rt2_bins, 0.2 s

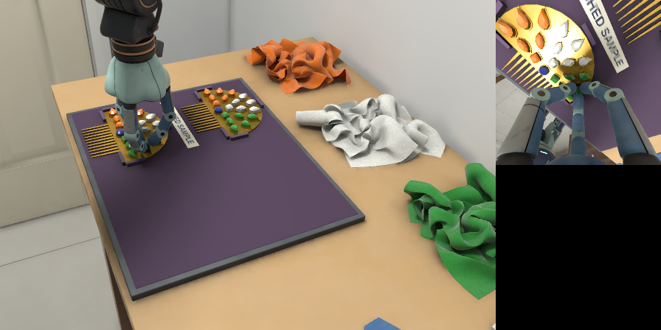R 433 274 839, 0 0 -100, 41 -91 0, 9, tips 0 -12 146, 11 6 147, -12 6 147. Base. Camera 278 -388 1335, 36 69 -63, 90 -43 3

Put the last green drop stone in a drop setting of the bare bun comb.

0 128 128 126 128 128 128 255 128 128 128 128 127 128 128 128 128 128 128 128
